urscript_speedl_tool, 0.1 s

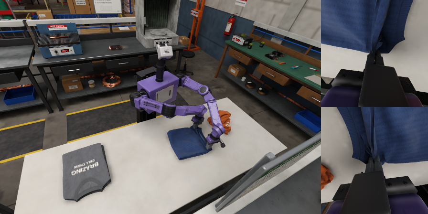R 385 1032 897, -4 100 -1, -93 -4 -36, 6. L 457 1031 690, -9 100 -4, 94 9 33, 7. Base. Camera 1909, 5 67 74, 100 -7 0

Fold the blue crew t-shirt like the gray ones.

speedl(in_tool([-0.004, -0.039, 0.056, 0.00, 0.00, 0.00]), a=5) # right
rq_move(236) # right
speedl(in_tool([0.001, 0.026, 0.050, 0.00, 0.00, 0.00]), a=5) # left
rq_move(237) # left
set_base([0.000, 0.000, 0.00])
